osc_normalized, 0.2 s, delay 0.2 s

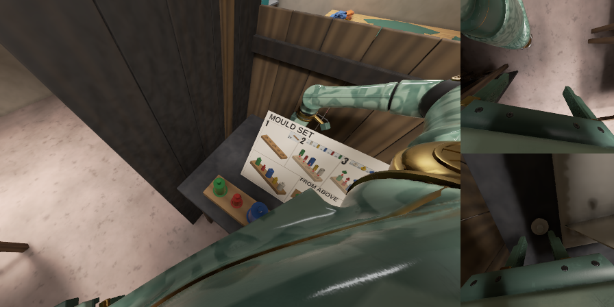R 388 -503 96, 1 1 -100, -42 91 1, 43. L 171 327 65, 0 0 -100, 1 100 0, 110. Base. Head -28 55. Camera 115 -34 627, 50 -26 -82, -46 -89 0

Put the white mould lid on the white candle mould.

[-0.001, 0.002, -0.005, 0.000, 0.000, 0.000, 0.21, 0.000, 0.000, 0.000, 0.000, 0.000, 0.000, -1.00, 0.000, 0.000, 0.000, 0.000, 0.000]
